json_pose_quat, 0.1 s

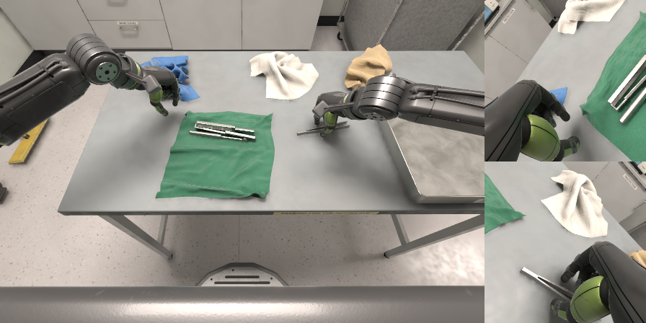R 507 -213 837, 0 0 -100, 98 20 1, 14, tips 15 26 125, 15 67 125, 6 43 74, -10 40 66, -22 40 59. L 541 190 878, 0 0 -100, -87 50 0, 13, tips 15 -27 124, 15 -67 126, 6 -43 74, -10 -41 66, -22 -39 60. Base. Head 0 58. Camera 92 0 1327, 53 0 -85, 0 -100 0
{"right": {"position": [0.507, -0.213, 0.837], "rotation": [0.000, 0.632, 0.775, 0.003], "gripper": 0.014, "thumb": [0.015, 0.026, 0.125], "index": [0.015, 0.067, 0.125], "middle": [0.006, 0.043, 0.074], "ring": [-0.010, 0.040, 0.066], "little": [-0.022, 0.040, 0.059]}, "left": {"position": [0.541, 0.190, 0.878], "rotation": [0.000, -0.501, 0.865, 0.000], "gripper": 0.013, "thumb": [0.015, -0.027, 0.124], "index": [0.015, -0.067, 0.126], "middle": [0.006, -0.043, 0.074], "ring": [-0.010, -0.041, 0.066], "little": [-0.022, -0.039, 0.060]}, "base": [0.000, 0.000, 0.000], "head": [-0.002, 1.013]}

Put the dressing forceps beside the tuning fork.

{"right": {"position": [0.508, -0.213, 0.835], "rotation": [0.000, 0.631, 0.776, 0.004], "index": [0.015, 0.068, 0.125], "little": [-0.021, 0.040, 0.058]}, "left": {"position": [0.541, 0.190, 0.880], "rotation": [0.001, -0.501, 0.865, -0.001], "index": [0.015, -0.066, 0.126], "middle": [0.006, -0.044, 0.074], "little": [-0.021, -0.039, 0.060]}}
